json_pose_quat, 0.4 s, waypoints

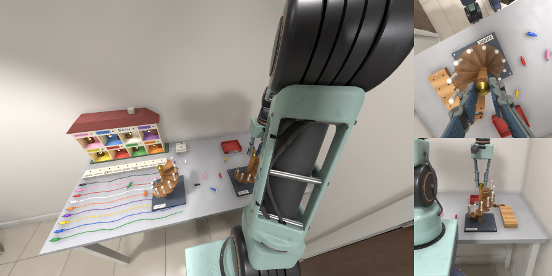R 388 -195 237, 0 0 -100, 19 98 0, 23. Base. Camera 2 118 729, 73 -15 -67, -21 -98 0
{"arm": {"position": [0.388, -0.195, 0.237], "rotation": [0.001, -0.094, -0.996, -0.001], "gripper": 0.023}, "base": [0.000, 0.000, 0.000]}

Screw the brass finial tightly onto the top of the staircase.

{"arm": {"rotation": [0.002, -0.092, -0.996, 0.000], "gripper": 0.038}}
